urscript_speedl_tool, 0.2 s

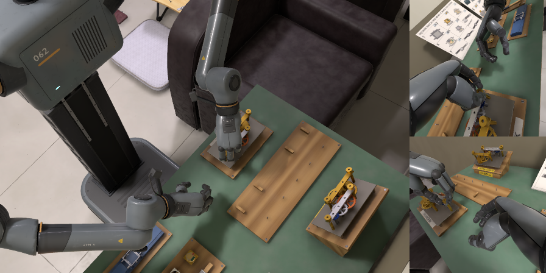R -101 1095 420, 7 74 67, 95 16 -28, 30, tips 17 23 123, 26 70 125, 6 70 125, -15 71 121. L -13 1069 520, 1 100 -4, -10 4 99, 6, tips 21 -35 122, 25 -62 124, 6 -54 123, -14 -43 57. Base. Camera 1158, -6 88 47, 100 7 0

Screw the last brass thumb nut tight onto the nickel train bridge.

speedl(in_tool([0.000, 0.000, 0.000, 0.00, 0.00, 0.00]), a=5) # right
rq_move(175) # right
set_thumb([0.000, 0.000, 0.000]) # right
set_index([0.000, 0.000, 0.000]) # right
set_middle([0.000, 0.000, 0.000]) # right
set_ring([0.000, 0.000, 0.000]) # right
speedl(in_tool([0.003, 0.001, -0.005, 0.00, -0.03, -0.57]), a=5) # left
rq_move(236) # left
set_thumb([0.004, 0.025, 0.007]) # left
set_index([0.000, -0.018, 0.004]) # left
set_middle([0.000, -0.012, 0.003]) # left
set_ring([0.000, 0.008, 0.000]) # left
set_base([0.000, 0.000, 0.00])
